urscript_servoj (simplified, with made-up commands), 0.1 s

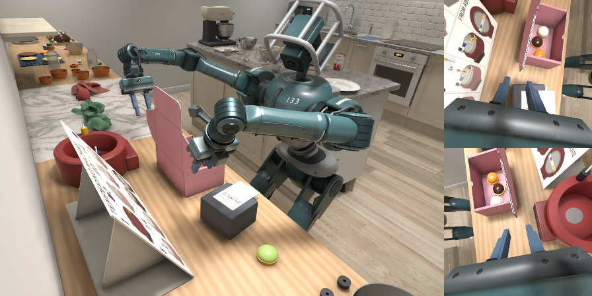R joints 116 42 -106 62 -46 90 -68, 557 -241 1055, 1 50 -87, 100 -1 1, 33. L joints 117 36 -108 63 -43 85 -64, 562 178 1057, 0 -51 -86, -100 1 0, 34. Torso joints 297. Base. Camera 896 729 1476, -51 -71 -49, -83 56 4
right: servoj([2.0216, 0.7349, -1.8416, 1.0857, -0.8080, 1.5647, -1.1857])
right: rq_move(178)
left: servoj([2.0378, 0.6216, -1.8774, 1.0996, -0.7482, 1.4852, -1.1219])
left: rq_move(177)
set_torso([0.297])
set_base([0.000, 0.000, 0.0000])

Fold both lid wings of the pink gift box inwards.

right: servoj([2.0191, 0.7278, -1.8405, 1.0767, -0.8074, 1.5655, -1.1874])
left: servoj([2.0358, 0.6164, -1.8768, 1.0889, -0.7493, 1.4880, -1.1255])
